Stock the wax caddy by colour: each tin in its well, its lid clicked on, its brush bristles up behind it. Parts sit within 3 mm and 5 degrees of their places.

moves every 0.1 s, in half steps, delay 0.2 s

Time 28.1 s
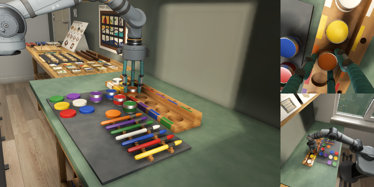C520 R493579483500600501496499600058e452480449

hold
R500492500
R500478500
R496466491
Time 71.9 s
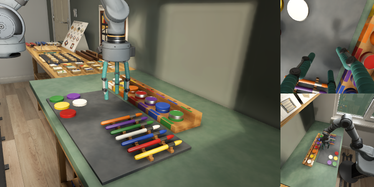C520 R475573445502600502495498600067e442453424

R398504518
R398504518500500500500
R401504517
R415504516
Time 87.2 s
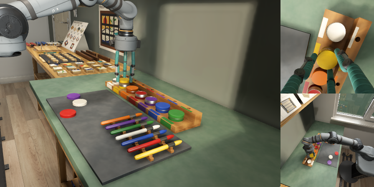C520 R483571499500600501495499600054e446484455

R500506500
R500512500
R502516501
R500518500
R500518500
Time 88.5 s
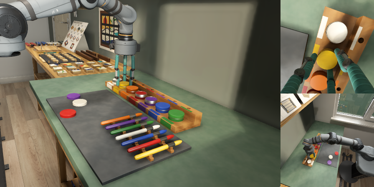C520 R483576499500600501495499600054e447486456

R500500500500500500512
hold
hold
hold
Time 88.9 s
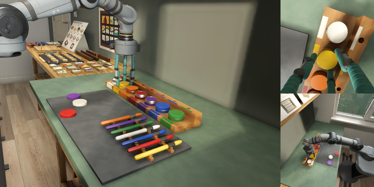C520 R483576499500600501495499600059e447486456

R500498500
R500486500
R499476497
R488476484
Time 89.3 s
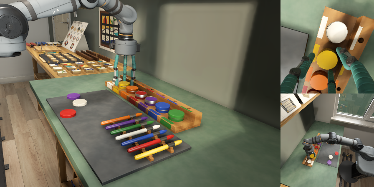C520 R483575499500600501495499600067e447486456

R473486466e490458465
R454494447e482446446
R442502428500500500500e474436440
R434506421e469436437
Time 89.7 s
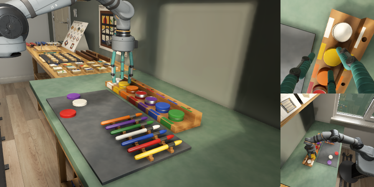C520 R480571496500600501495499600067e445479452

R432506421500500500500
R431506420
R432506418
R433506419499500502500
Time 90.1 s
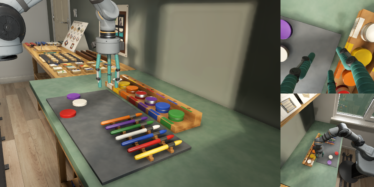C520 R465573478502600502494498600067e438466438

R432508421
R436506422
R443506431
R458504449
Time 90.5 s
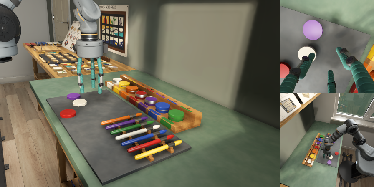C520 R449574461502600503495497600067e430457426

R472504468
R487502486
hold
hold
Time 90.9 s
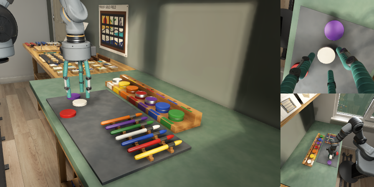C520 R441575451502600502495498600067e426453420

R500500500500500500500
hold
hold
R500508500
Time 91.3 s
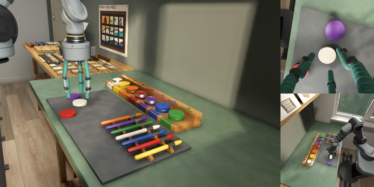C520 R441575451502600502495498600067e426453419

R502516501
R502522501
R502526501
R500526500
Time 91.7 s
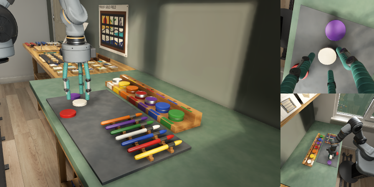C520 R441577451501600502495498600067e426453421

R500522500
R500514500
hold
R500502500
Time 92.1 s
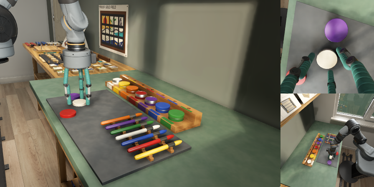C520 R441582451501600502495498600067e428457424

R500500500501500498460
R500500500500500500460
R500500500500502500460
R500500500500502500460
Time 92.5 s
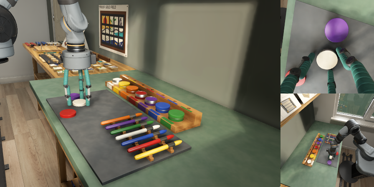C520 R441583451502600502495498600064e428457424

R500500500500500500490
R500500500500500500490
R500500500500500500490
hold
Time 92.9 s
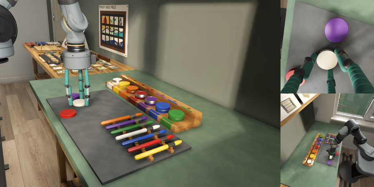C520 R441583451502600502495498600055e428457424

R500498500
R501486503
R504470509
R515458531
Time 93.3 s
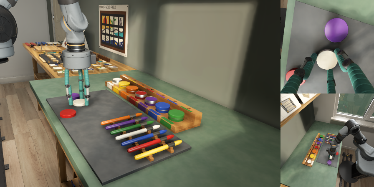C520 R441582451502600502495498600055e428457424

R528454557
R538468579
R545484595
R547496600
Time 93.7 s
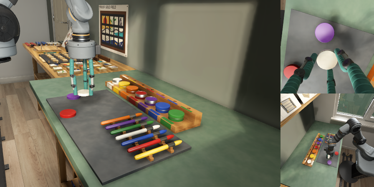C520 R446573460501600502495498600055e427454423

R549500601
R547500600
R547498600
R549500601
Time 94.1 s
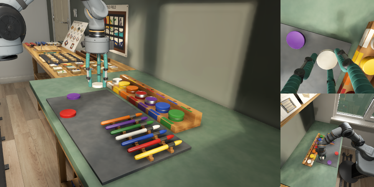C520 R455572478501600501495499600055e432461437

R547500600
R546500597
R544500589
R532500566
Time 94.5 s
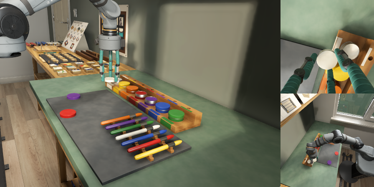C520 R467571502501600501495499600055e437474453

R520500541
R512500520
hold
hold
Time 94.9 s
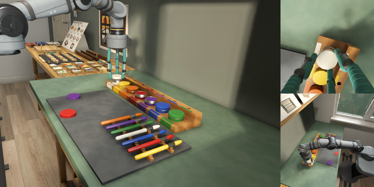C520 R473571515501600502495498600055e438487465

hold
R498506499
R500512500
R500516500
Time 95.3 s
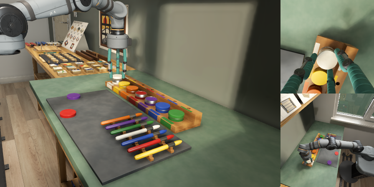C520 R473572515502600502495498600055e438488466

R500516500
R500516500
R500518500
R500518500
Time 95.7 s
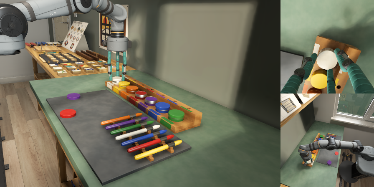C520 R473575515502600502495498600054e439490466

R500522500
hold
R500520500500500500500
hold
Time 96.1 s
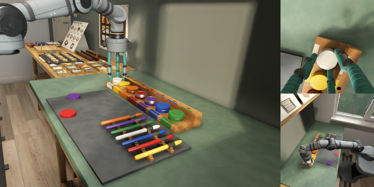C520 R473576515502600503495497600055e439490466

hold
R500510500
R500502500
R500500500
